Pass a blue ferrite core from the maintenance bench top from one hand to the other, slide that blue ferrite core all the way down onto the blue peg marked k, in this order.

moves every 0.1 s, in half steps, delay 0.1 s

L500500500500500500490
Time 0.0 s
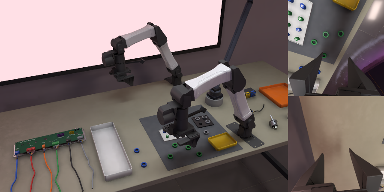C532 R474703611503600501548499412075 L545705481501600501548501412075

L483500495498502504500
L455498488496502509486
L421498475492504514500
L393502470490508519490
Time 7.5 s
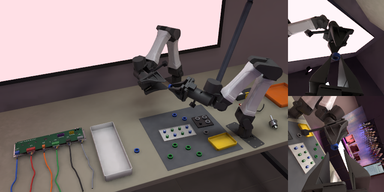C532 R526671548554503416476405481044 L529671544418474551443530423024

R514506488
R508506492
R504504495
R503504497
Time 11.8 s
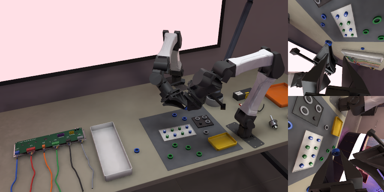C532 R549693530557559443557421476024 L549684518439567542459520411044

R519536486508484538500 L534522430475502466500
R516536487506482537500 L534526425475502466500
R515534489507482535500 L535526423475502468500
R514532488506482537500 L534528419475502468500
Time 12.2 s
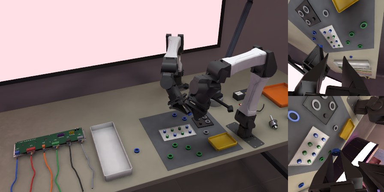C532 R553700527546574451578440481024 L556689504458585530461513409044

R514532488506482537500 L536528415475502466500
R510532491508482538500 L535528413475504466500
R507532494508482538500 L536528411475504466500
R504532495506482537500 L539528408475502466500
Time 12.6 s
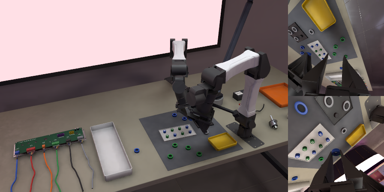C532 R555706525530586459592463489024 L563695487479597515462506408044

R503532497507482535500 L537524413478502469500
R502532496508482538500 L528518429482502475500
R501528498507484534500 L517510455489502485500
R500522500505488528500 L509504478
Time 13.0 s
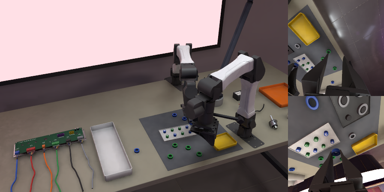C532 R555712524512593466599487500024 L569699472498600502461501408044

R499516502503492519500
R500510500502494512500 L500500496498500499500
R500508500
R500508500
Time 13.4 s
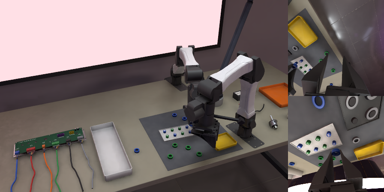C532 R555714524503595468600498505024 L570699471500600500461500408044

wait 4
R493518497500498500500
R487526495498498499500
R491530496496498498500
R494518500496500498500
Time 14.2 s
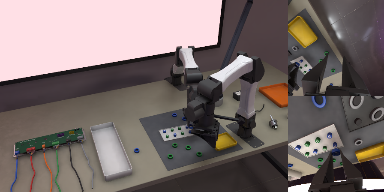C532 R554718524504594467600498505024 L570699471500600500461500408044

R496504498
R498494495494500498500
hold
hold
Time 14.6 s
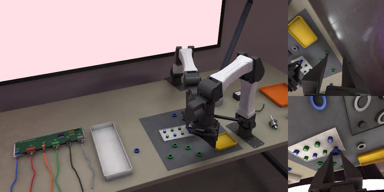C532 R553721524505594467600497505024 L570699471500600500461500408044

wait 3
R502490496494500500500
R502490494489500500500
R500492496486500498500
R500492496484500497500
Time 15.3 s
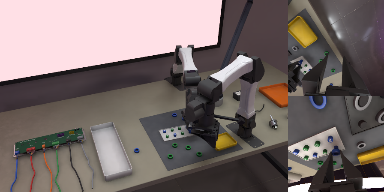C532 R554721524504593464600497505024 L570699471500600500461500408044

R503492497486500498500
R504492495486500498500
R500492496487502499500
R501492498490500498500
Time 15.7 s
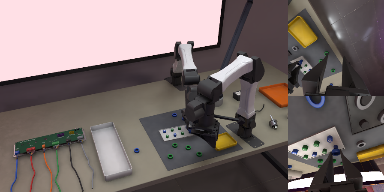C532 R554720523505590456600497505024 L570699471500600500461500408044

R499492497492500499500
R503492499494500500500
hold
hold
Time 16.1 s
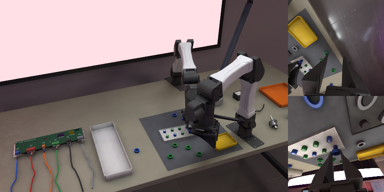C532 R554720523505588453600497505024 L570699471500600500461500408044

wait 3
R502494496
R502496496
R499498497
R499498497
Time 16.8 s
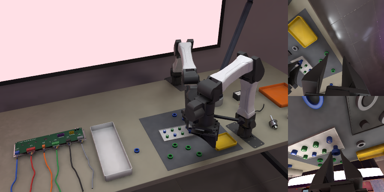C532 R554721524506588452600497505024 L570699471500600500461500408044

R501502498
R502504496
R499510497
R503516499
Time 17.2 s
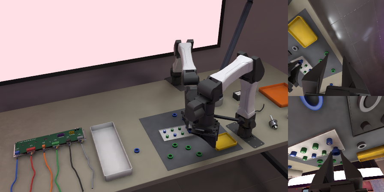C532 R554723523506588452600497505024 L570699471500600500461500408044

R501518498
R499514497
hold
hold
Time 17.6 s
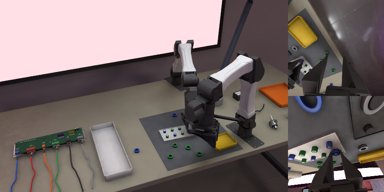C532 R554725523506587451600497506024 L570699471500600500461500408044

hold
R500506500500500500510
R500506500500500500509
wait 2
R501500498
R500490500
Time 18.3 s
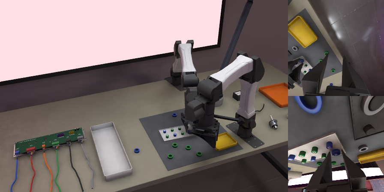C532 R554725523506587451600497506033 L570699471500600500461500408044

R498474499
R501454498
R500432496498500499500
R502414496
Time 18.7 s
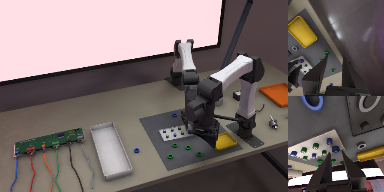C532 R554720524506588452600496505033 L570699471500600500461500408044

R502410496
R501422498
R504442502
R501462503
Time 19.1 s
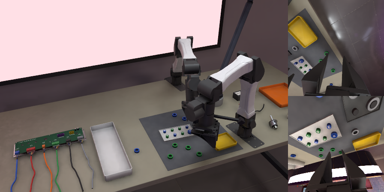C532 R554706523506587452600497506033 L570699471500600500461500408044

R499476502
R500486500
hold
hold
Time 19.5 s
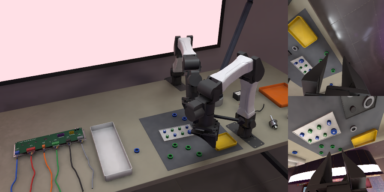C532 R554702523506587451600496506033 L570699471500600500461500408044

hold
hold
hold
hold
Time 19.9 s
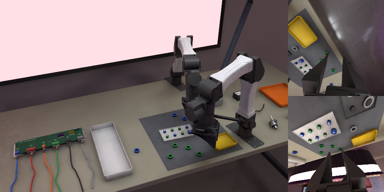C532 R554702523506587451600497506033 L570699471500600500461500408044

hold
hold
hold
hold
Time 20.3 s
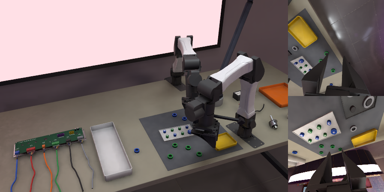C532 R554702523506587451600497506033 L570699471500600500461500408044

done
